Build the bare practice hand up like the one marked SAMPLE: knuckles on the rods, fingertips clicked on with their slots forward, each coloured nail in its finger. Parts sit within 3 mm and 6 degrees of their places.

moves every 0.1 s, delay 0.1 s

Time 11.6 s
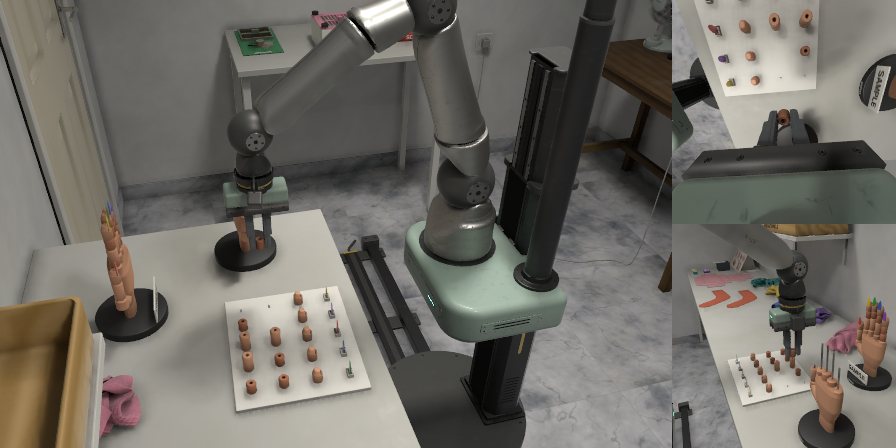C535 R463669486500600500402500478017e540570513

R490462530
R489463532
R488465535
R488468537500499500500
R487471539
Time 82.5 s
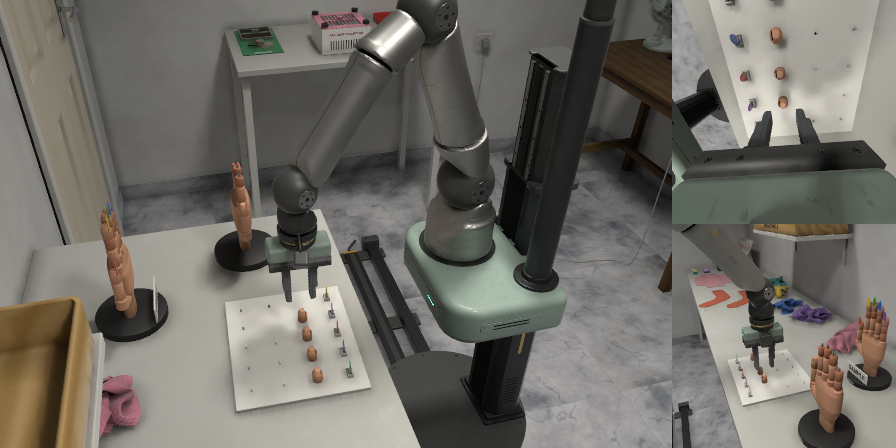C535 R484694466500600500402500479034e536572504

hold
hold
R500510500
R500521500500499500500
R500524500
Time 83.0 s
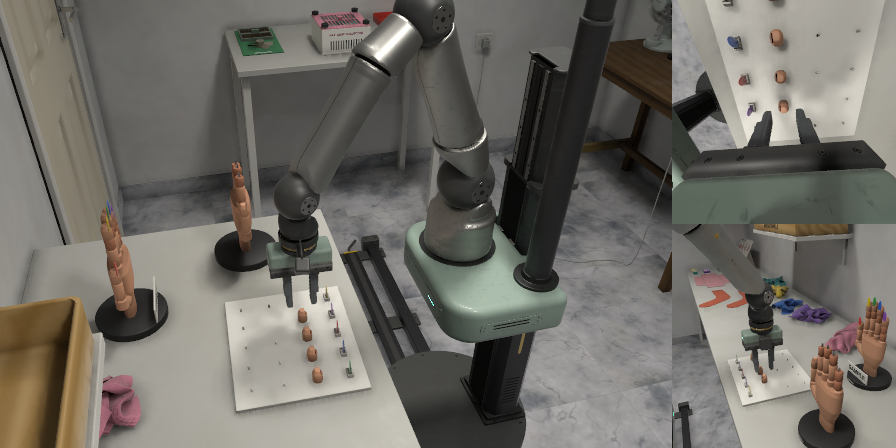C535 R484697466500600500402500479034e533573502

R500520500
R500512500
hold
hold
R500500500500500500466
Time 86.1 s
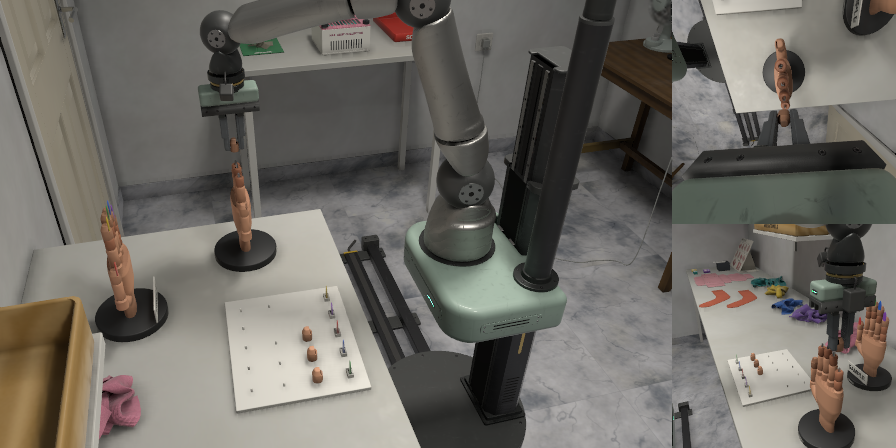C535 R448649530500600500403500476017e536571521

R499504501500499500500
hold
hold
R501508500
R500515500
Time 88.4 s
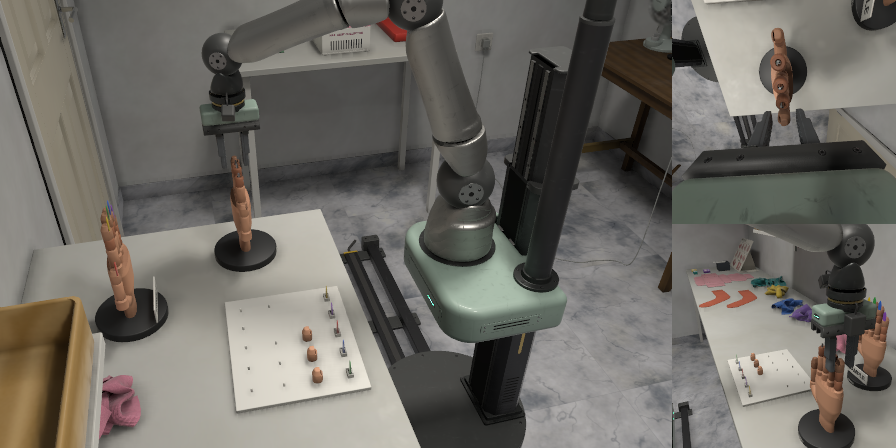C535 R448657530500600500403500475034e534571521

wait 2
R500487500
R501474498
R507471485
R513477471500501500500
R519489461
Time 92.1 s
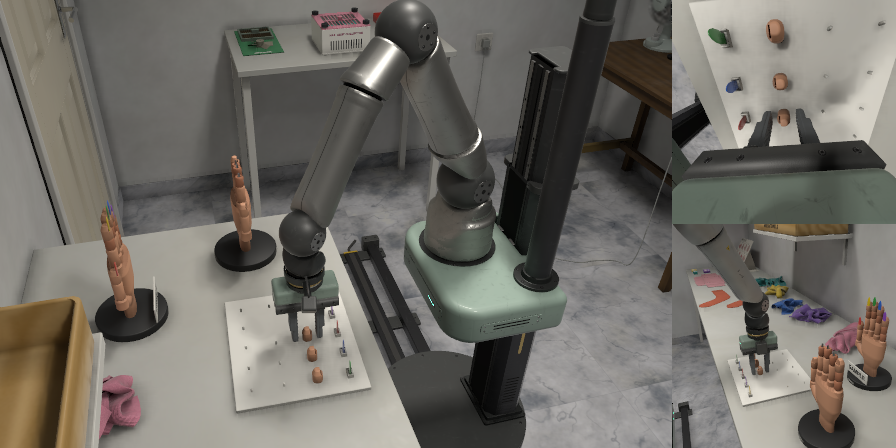C535 R487704453500600500402500478025e529577496

R500500500
hold
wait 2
R500488500
R499473501
R497460505
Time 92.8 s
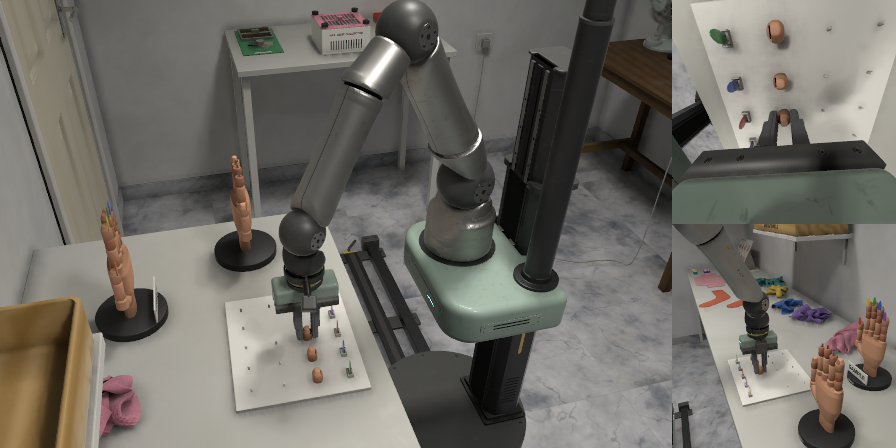C535 R487700453500600500402500478017e532575498

R494453511
R491451519500499500500
R487454525
R484459530
R483462534
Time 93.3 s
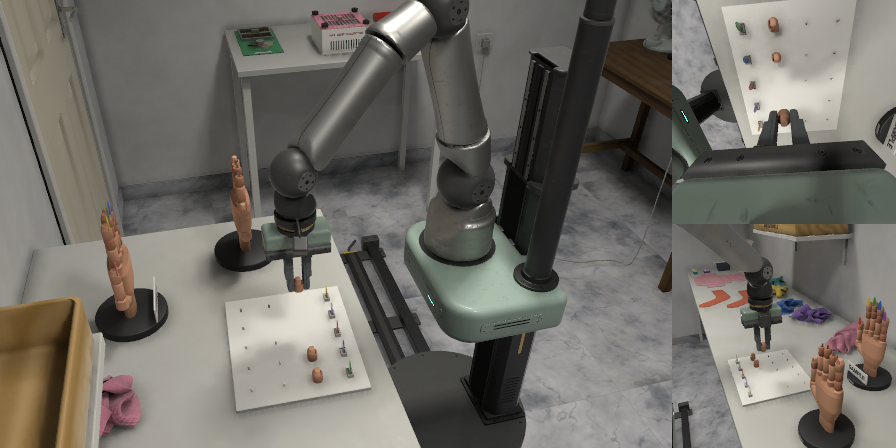C535 R480673465500600499403500477017e545569509

R481465537
R480469540
R479472541
R478474542501499500500
R477476544
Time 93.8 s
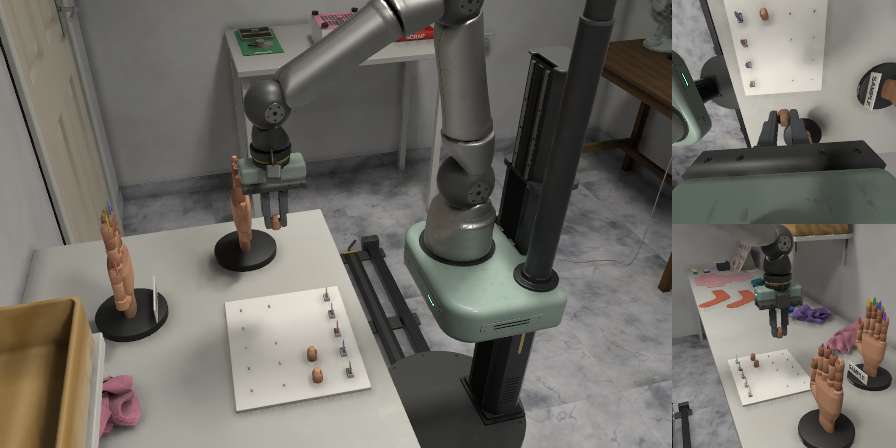C535 R470657485500600500403500477017e550567515

R477479545
R477482545500500500500
R476484546
R476487547
R477491545
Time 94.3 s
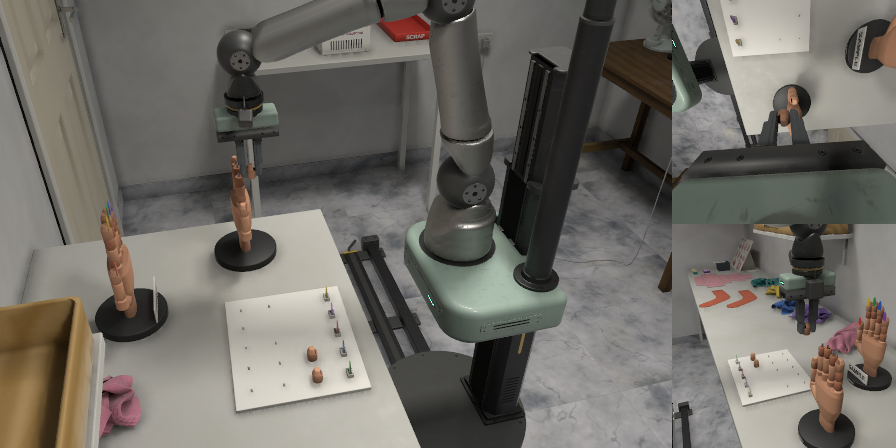C535 R457646510500600500403500476017e544568518

R481494537500499500500
R486497527
R493500513
R498500503
hold
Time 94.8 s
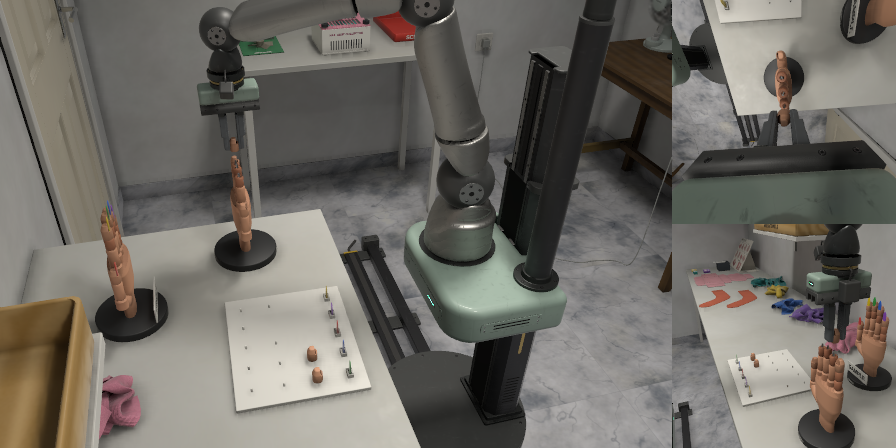C535 R450644525500600500403500476017e539570520

hold
R500508500
R500515500
R500515500
R500512500
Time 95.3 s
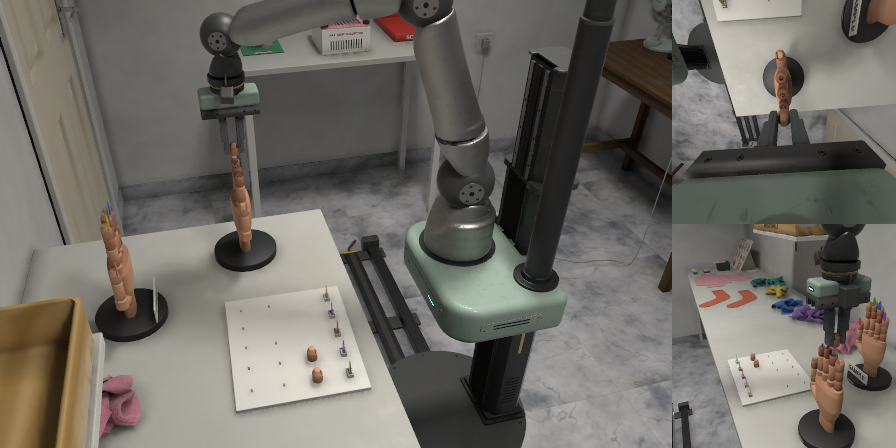C535 R450648525500600500403500476017e538570520

R500510500
R500510500
R500513500
R500514500
R500512500
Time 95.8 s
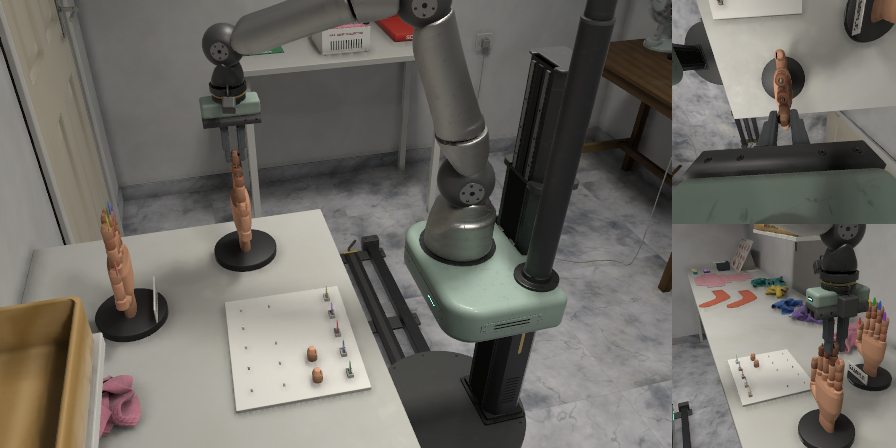C535 R450651524499600500403499476017e537570520

hold
hold
R500504500
R500499500
R500498500
hold
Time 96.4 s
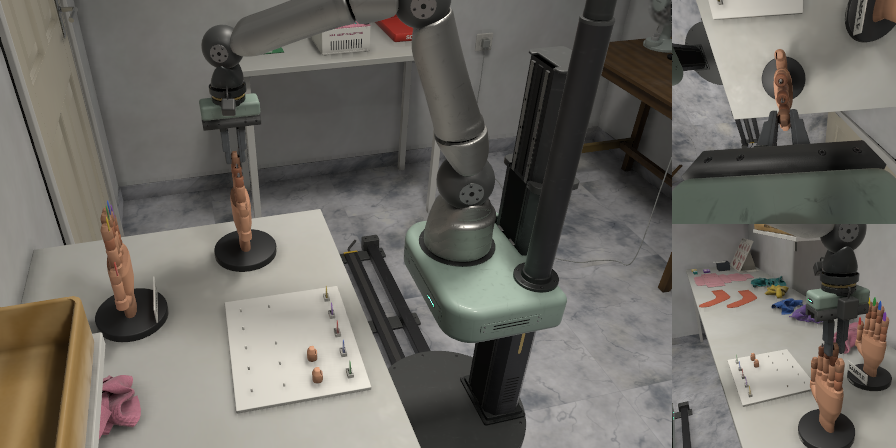C535 R450651524500600500403500476017e537570520

hold
R500498500500500500517
hold
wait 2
R500500500
hold
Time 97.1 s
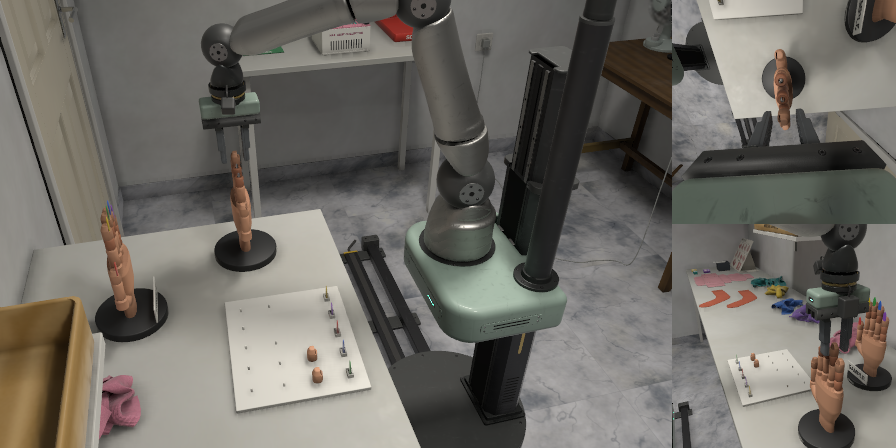C535 R450651524500600500403500476034e537570520

hold
R500488500
R501477497
R509485481
R517501464
R520511457501501500500
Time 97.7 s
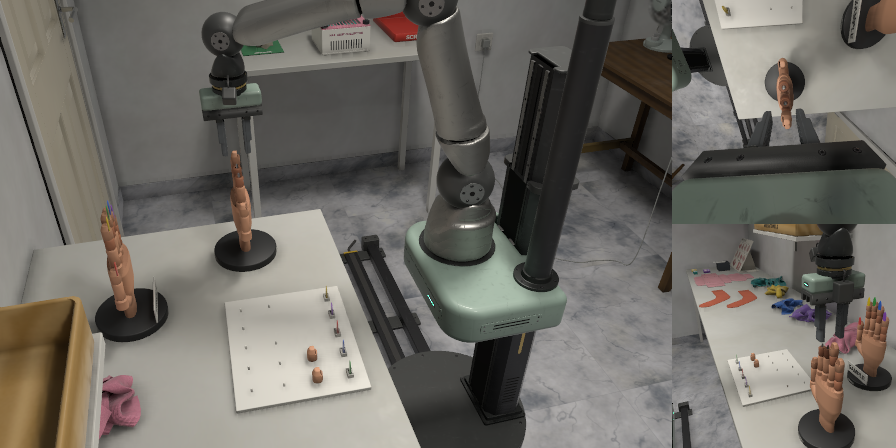C535 R454645516500600500403500475034e542569519

R520517457
R520519457
R520520458
R519521459499501500500
R519522459
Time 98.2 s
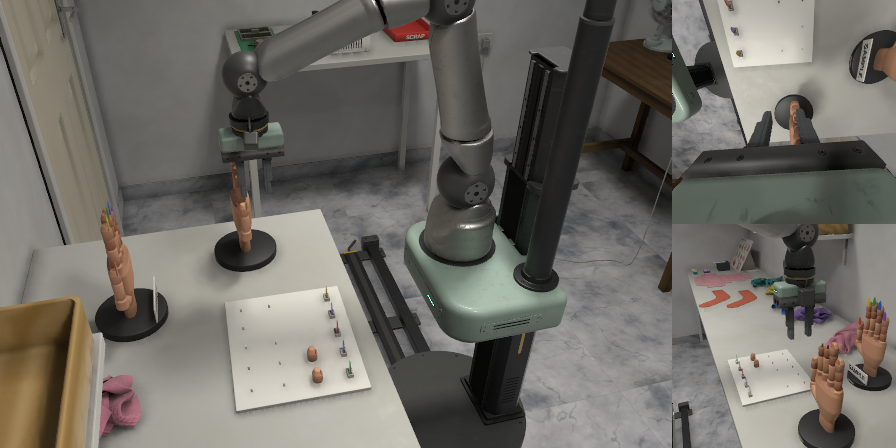C535 R465656493500600500403500477034e547568515

R519522459
R519523459
R519524460
R518524461500501500500
R518525461
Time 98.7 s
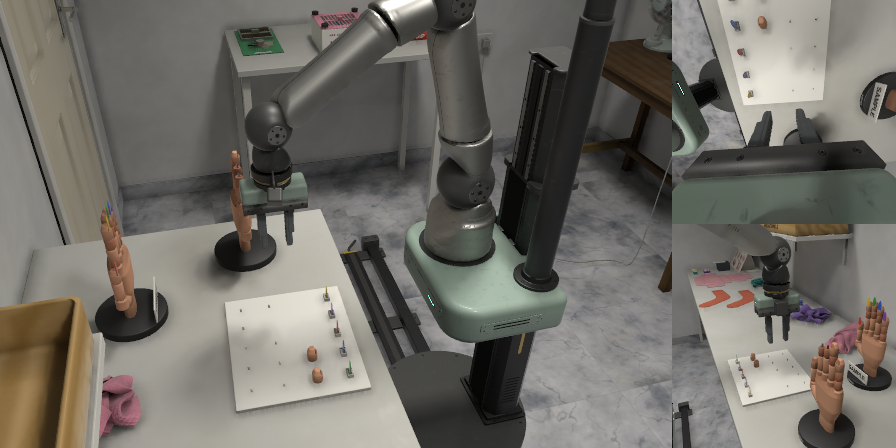C535 R476671468500600500402500478034e545569510

R518526461
R518528462
R517529463
R516529465
R515529467500501500500
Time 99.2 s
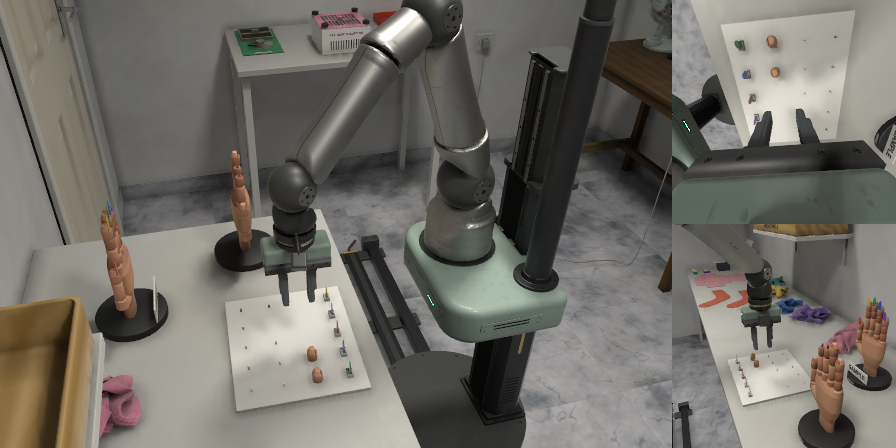C535 R486687447500600501402500478034e538573500

R512525475e485509484
R508519484
R504510493499500500500
hold
hold
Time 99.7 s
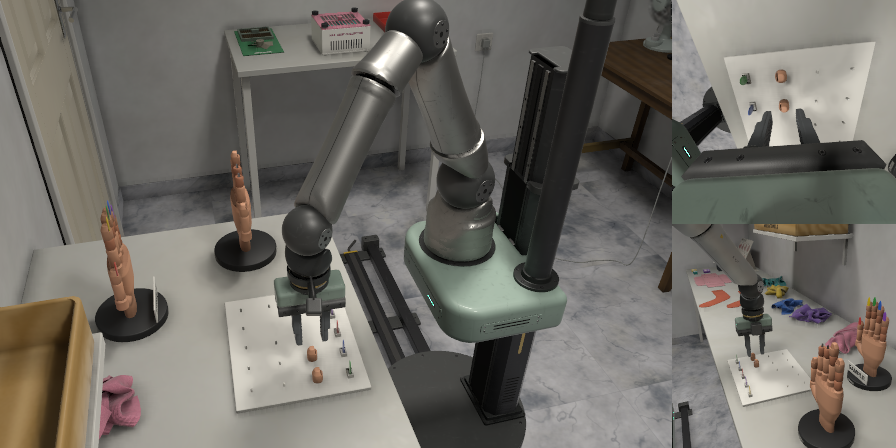C535 R489694441500600500402500479034e533576494

R499500500
R499502500
R500511500
R500521500500499500500
R500523500
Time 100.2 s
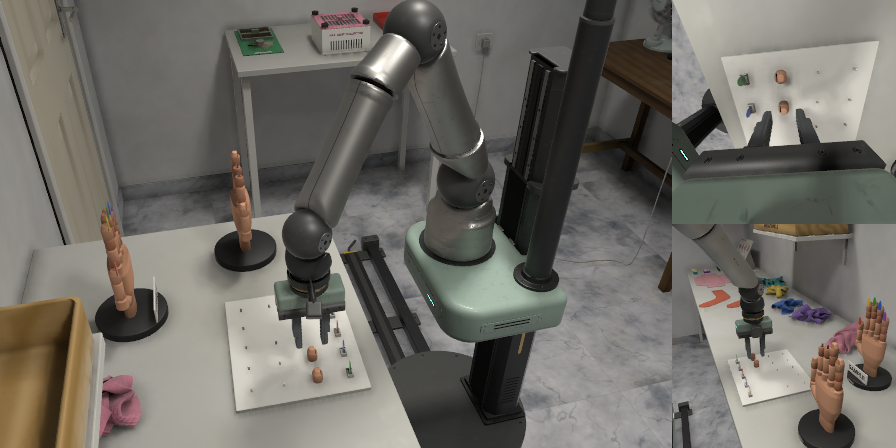C535 R489698441500600500402500478034e530577492

R500521500
R500512500
R500504500
hold
R500500500500500500466
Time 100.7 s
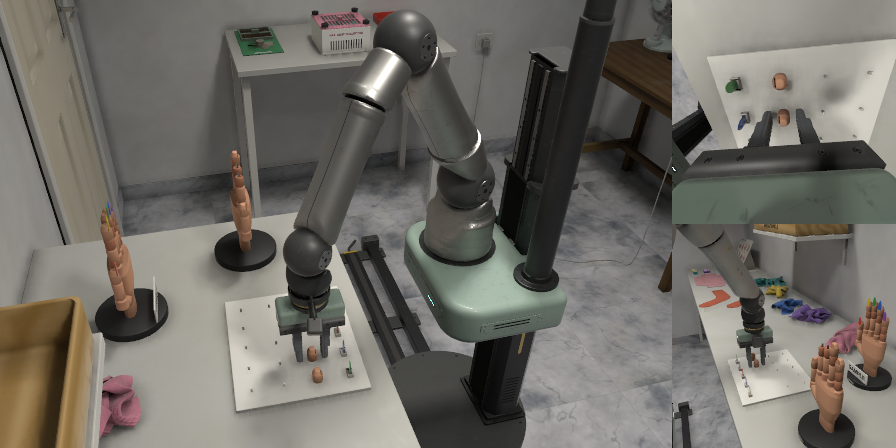C535 R489704441500600500402500478033e528579490

hold
hold
hold
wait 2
R500488500
R500475501
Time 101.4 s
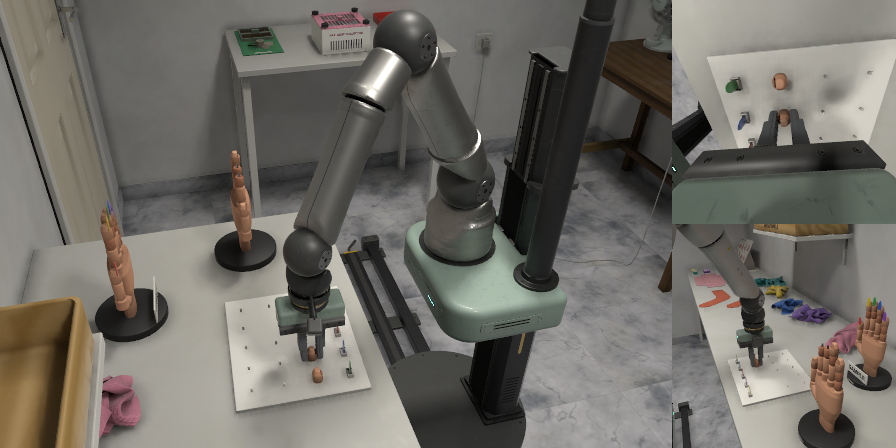C535 R489700441500600500402500478017e529579491

R498463505
R495456510
R492454517
R489456523
R486460529
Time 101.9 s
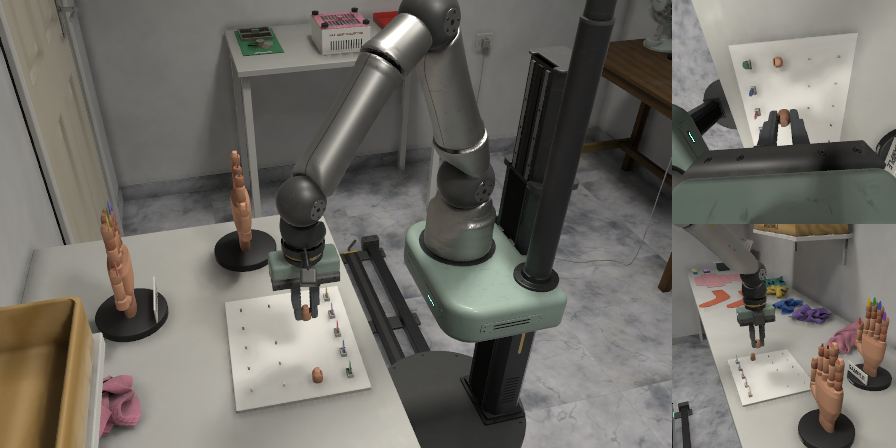C535 R486679448500600500402500478017e540571502

R484463532500499500500
R482466535
R482470538
R481472540
R480474540
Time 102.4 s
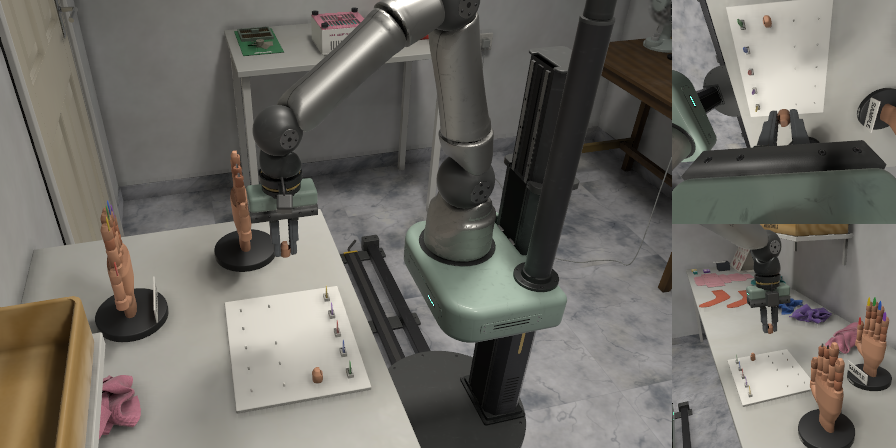C535 R476660469500600499403500477017e548568512

R480476541
R479478542501499500500
R479480543
R479482544
R479484545
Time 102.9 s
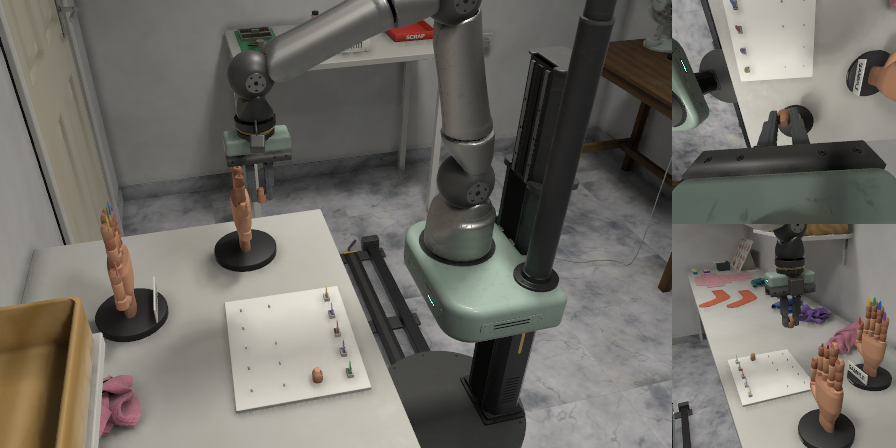C535 R464648492500600500403500476017e549567516

R478487545
R477490545
R479492543500499500500
R483495535
R488498525
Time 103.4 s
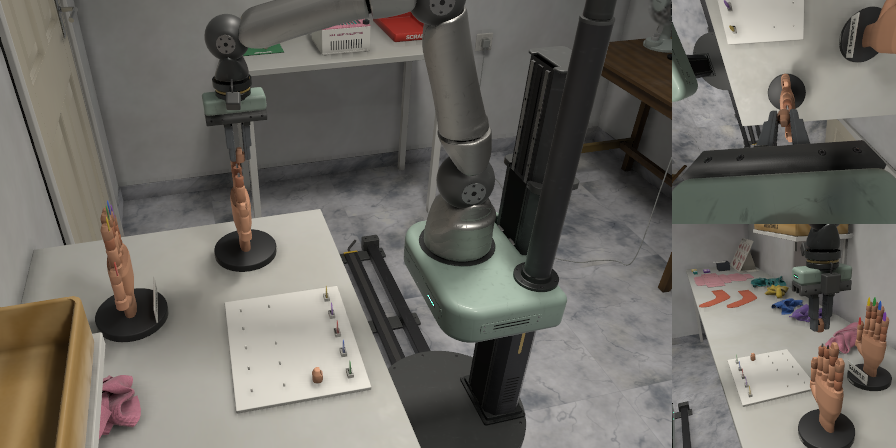C535 R453643516500600500403500476017e542569519

R493500512
hold
R500500500
hold
R500501500
R500507500
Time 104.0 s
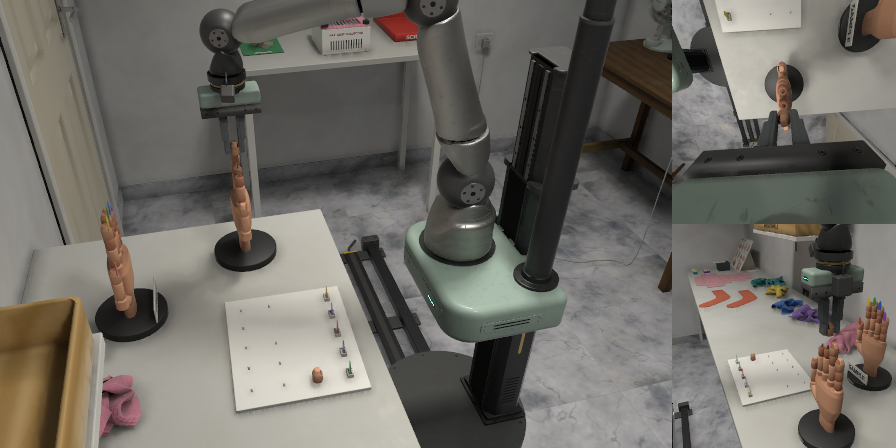C535 R451643519500600500403500475017e540569519

R500514500
R501515500
R501512500
R500510500
R500510500
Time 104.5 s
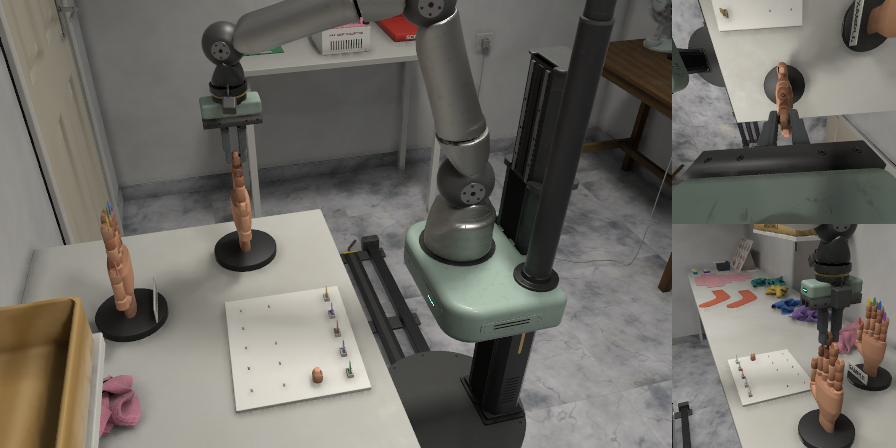C535 R451649519500600500403500475017e539569519

R500512500
R500515500
hold
R500511500
hold
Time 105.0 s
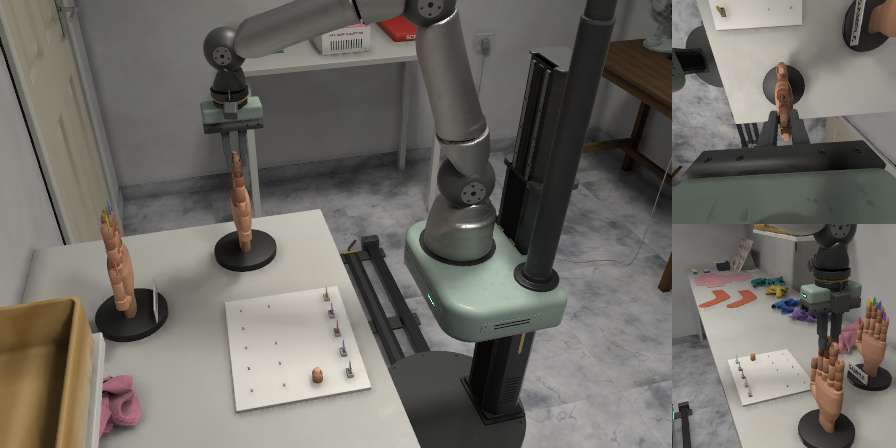C535 R451650519499600500403499475017e539570519

hold
R500504500
R500499500
R500498500
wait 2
R500498500500500500517
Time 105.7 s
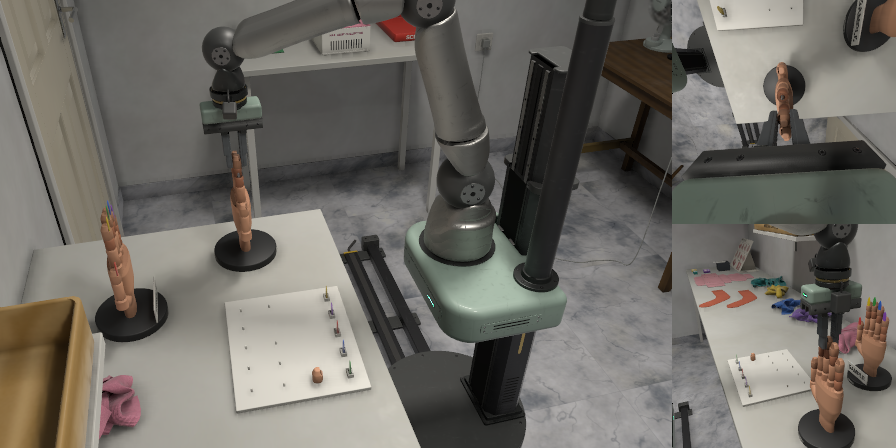C535 R451650519500600500403500475017e539570519

hold
hold
R500500500
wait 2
R500487499
R502476495
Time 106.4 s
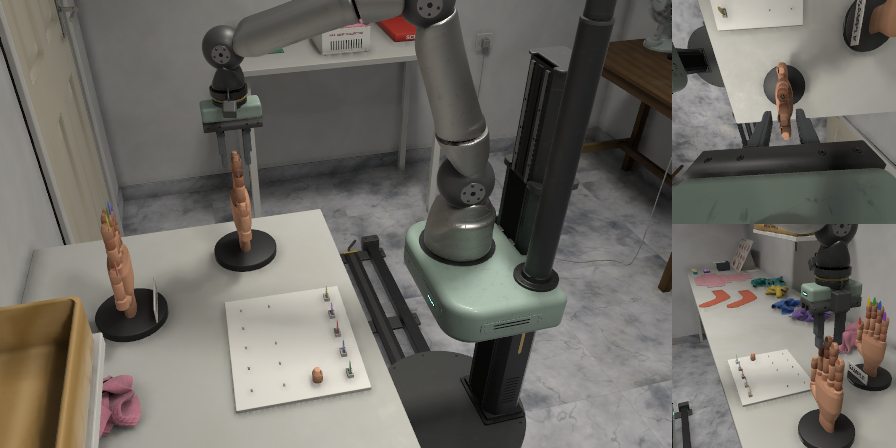C535 R451646518500600500403500476034e539569519

R510485479
R517502461500501500500
R520513454
R520517455
R520520455
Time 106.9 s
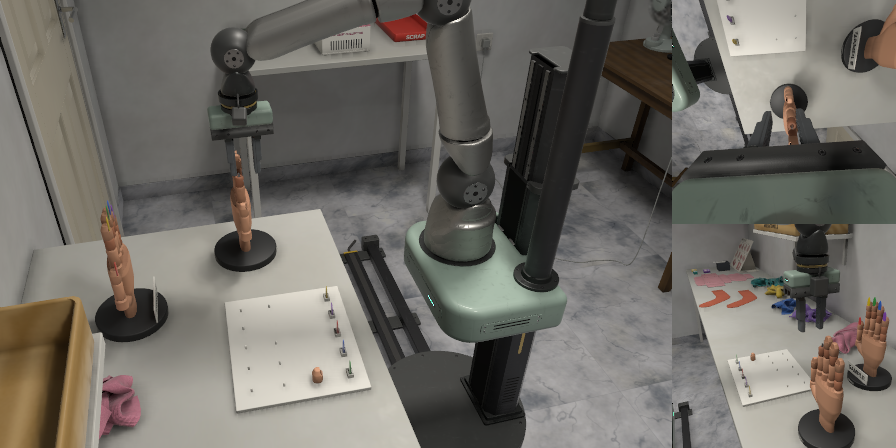C535 R461649497500600500403500476034e546568516

R520521455
R520521456
R520522456500501500500
R519523456
R519523456
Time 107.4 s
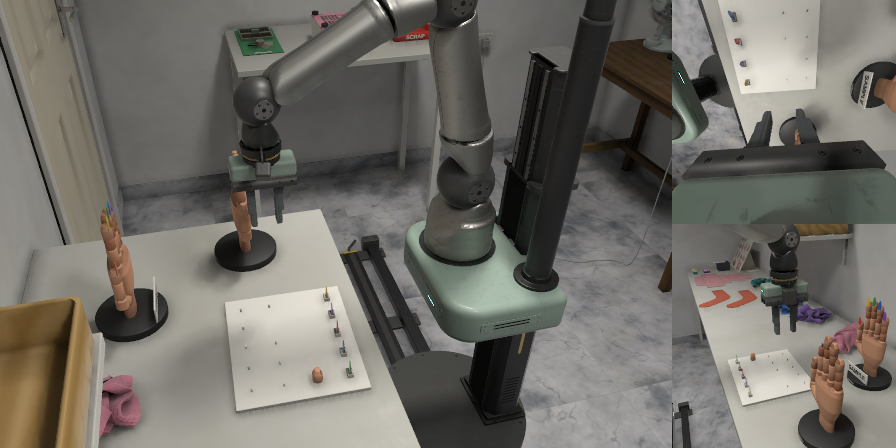C535 R471661475500600501403500477034e546568512

R519524458
R519525458
R519526458499501500500
R519527458
R518528459
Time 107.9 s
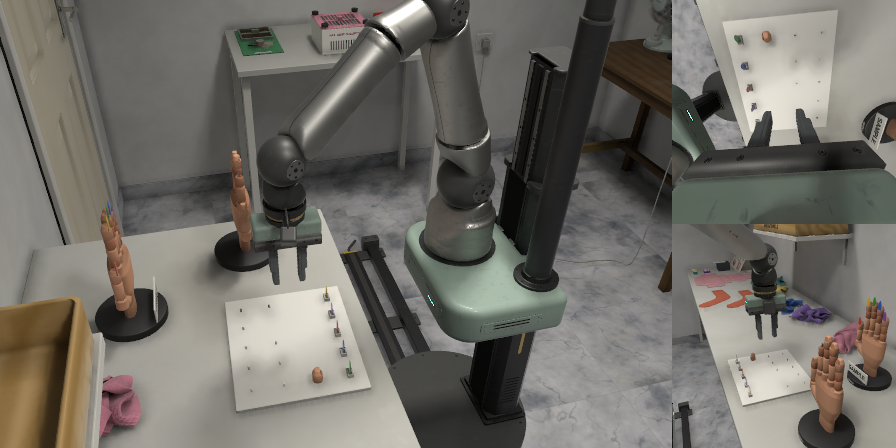C535 R482675451500600500402500478034e541571503

R517528460
R517530461500501500500e483512477
R516530464
R512526473
R508519482
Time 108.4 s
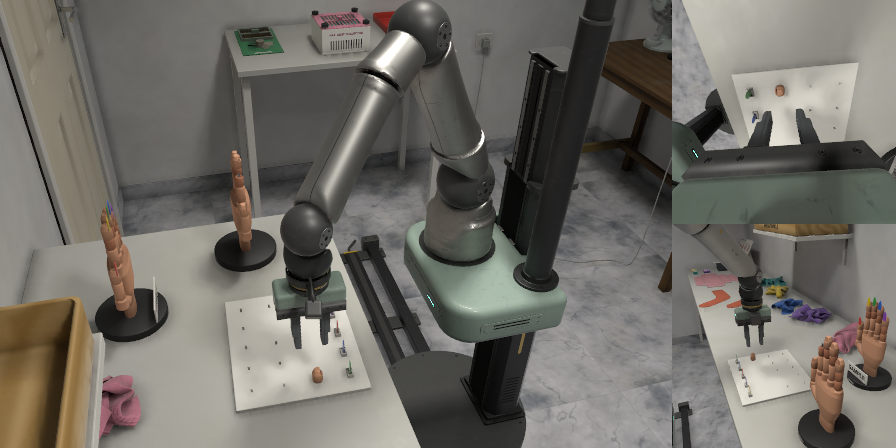C535 R491691431500600501402500479034e533577490

R504511491
hold
hold
hold
R500511500
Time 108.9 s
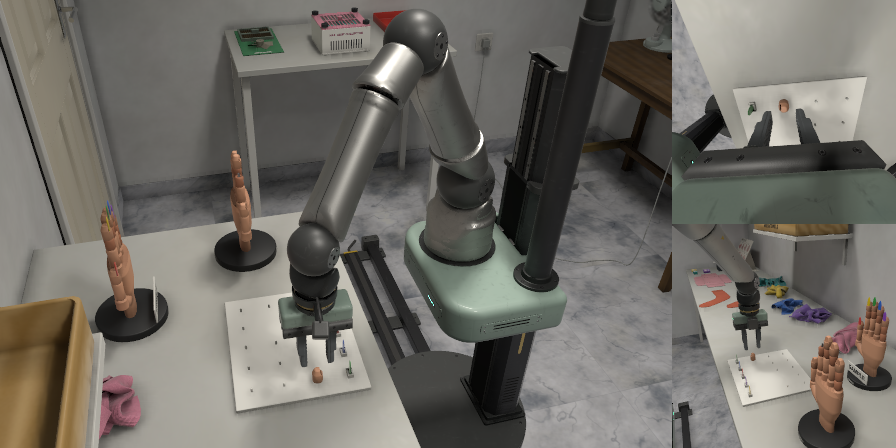C535 R492694429500600500402500479034e532579488

R500521500500499500500
R499524500
R500520500
R500512500
hold
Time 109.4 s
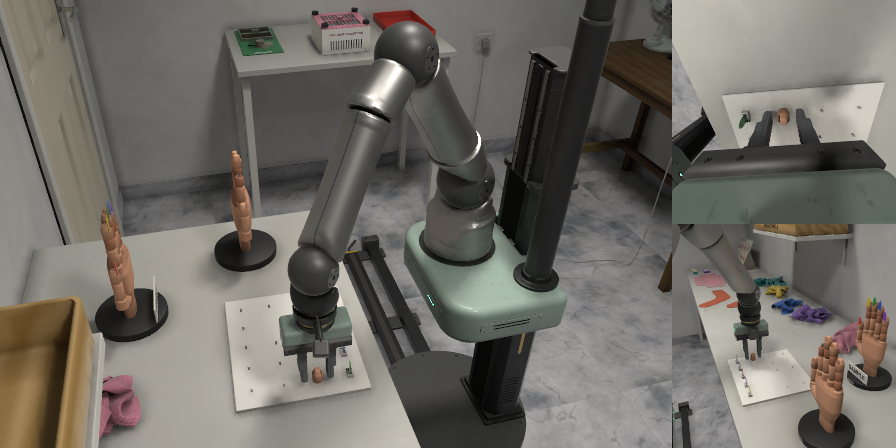C535 R492704429500600500402500478034e528582483

hold
R500500500500500500466
hold
hold
hold
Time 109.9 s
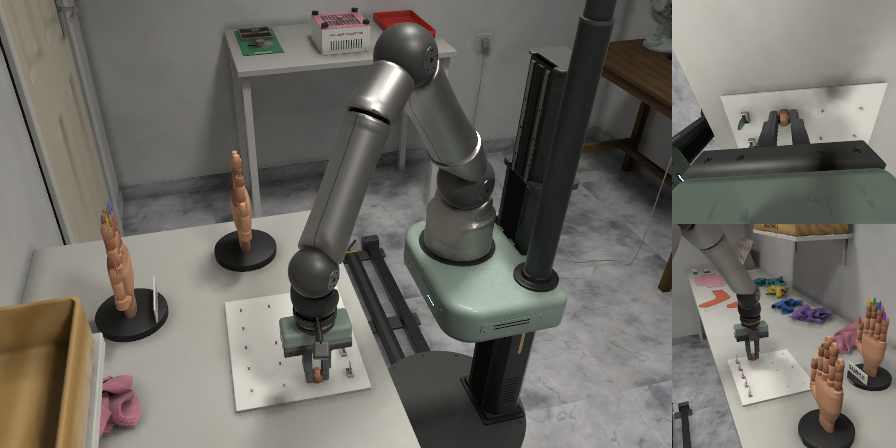C535 R492704429500600500402500478017e527582483

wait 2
R500488500
R500474501
R497462506
R494457513
R490457523
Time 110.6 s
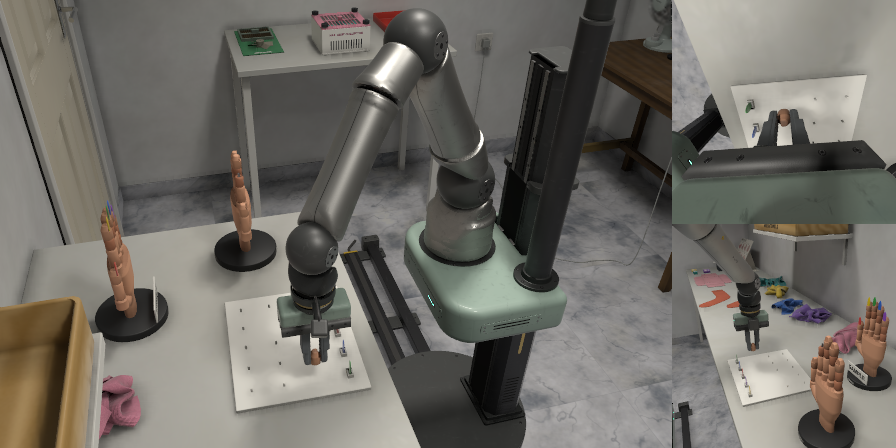C535 R490686433500600500402500478017e534577491

R486461531
R483467536500499499500
R481472540
R480476542
R480478543
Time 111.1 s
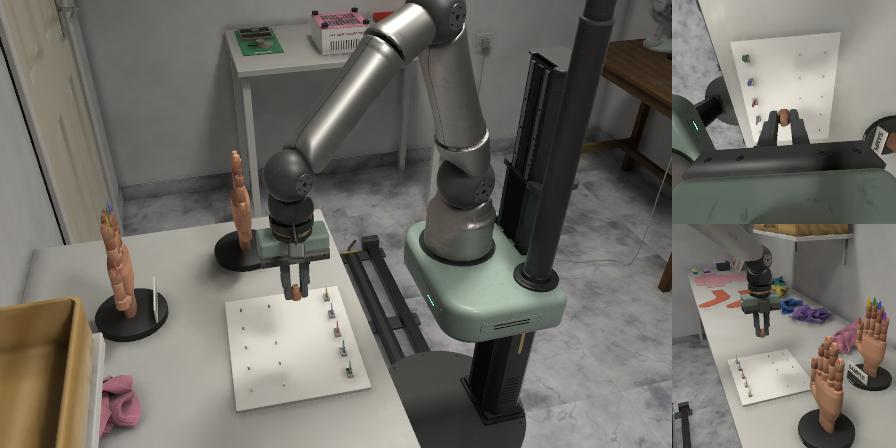C535 R481671452500600500403500477017e542570504

R480480544
R479481545
R479482545
R479483545500499501500
R479483546
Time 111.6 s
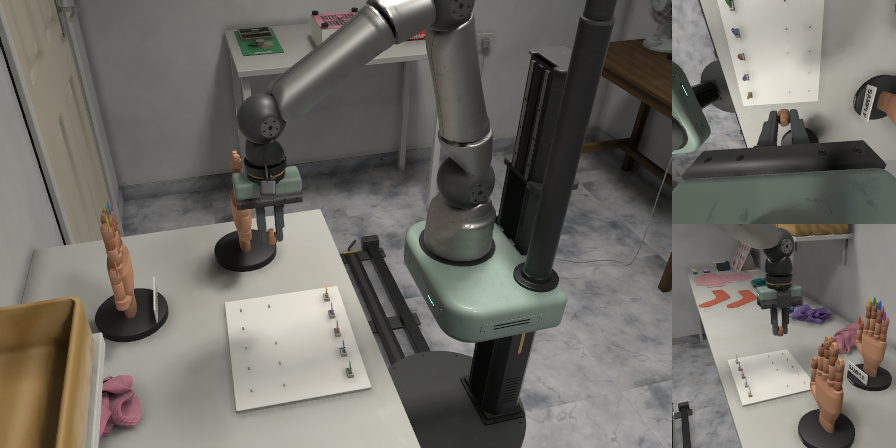C535 R468659480500600499403500476017e546568512

R479483545
R479483545
R480482545
R480481544
R481481541501499500500
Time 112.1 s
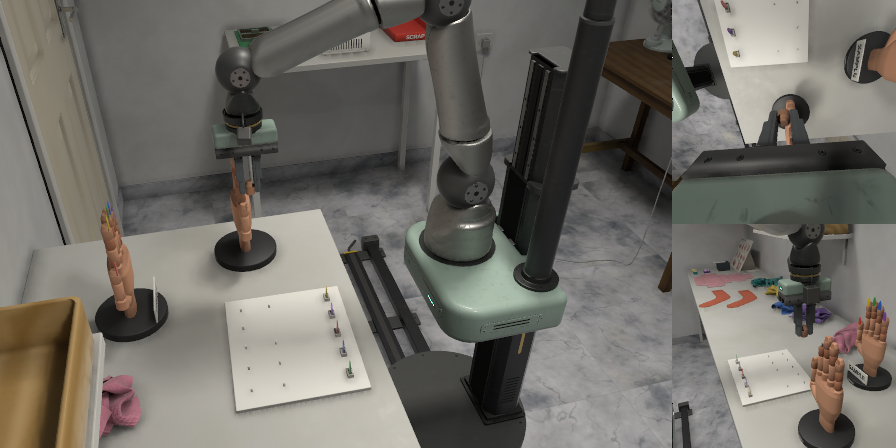C535 R458650502500600499403500476017e544568517

R485483533
R489487522
R495493511
R498498503
R500500500
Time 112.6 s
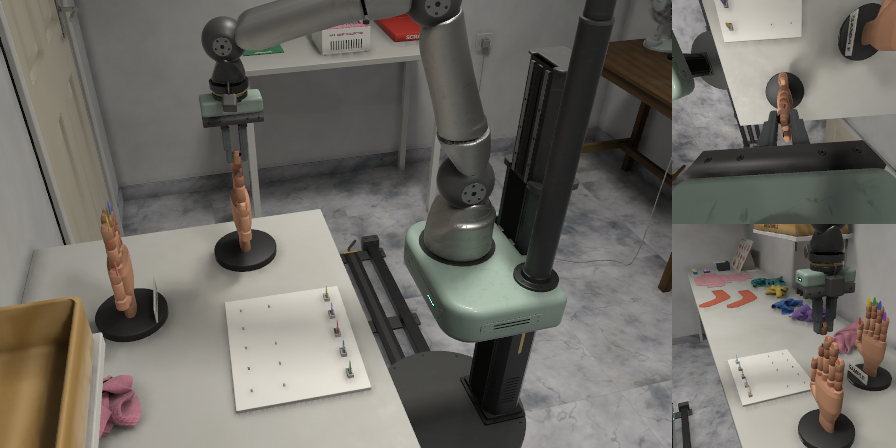C535 R452644513500600500403500476017e541569518

hold
R500502500
R500508500
R500514500
R500514500
R500512500
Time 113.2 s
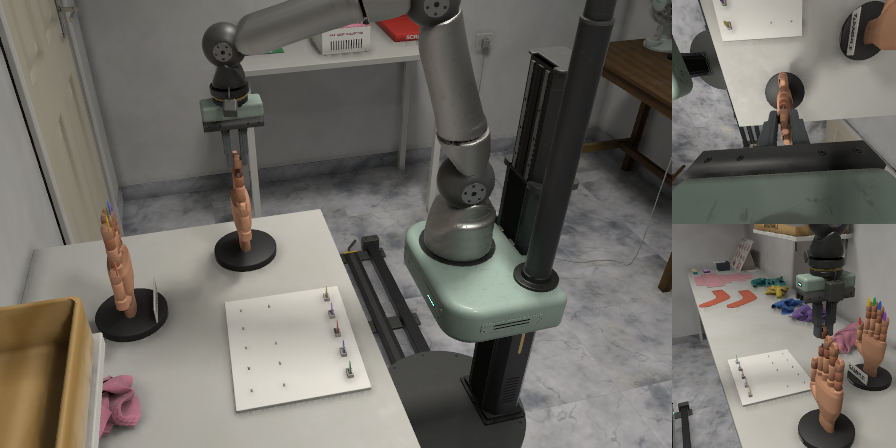C535 R453648513500600500403500476017e540569518

R500511500
R500510500
R500512500
R500514500
R500511500
